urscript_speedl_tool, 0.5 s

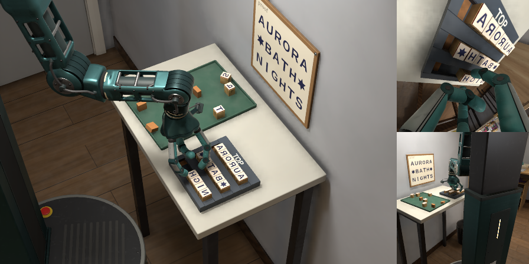R -51 1306 1056, 21 88 -42, 43 -47 -77, 39, tips 0 29 107, 23 13 153, -24 14 153. Base. Camera 1357, -2 74 67, 100 2 0

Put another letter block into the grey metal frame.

speedl(in_tool([0.167, -0.134, -0.088, -0.03, 0.02, -0.01]), a=5)
rq_move(187)
set_thumb([0.000, 0.000, 0.000])
set_index([0.000, 0.000, 0.000])
set_middle([0.000, 0.000, 0.000])
set_base([0.000, 0.000, 0.000])
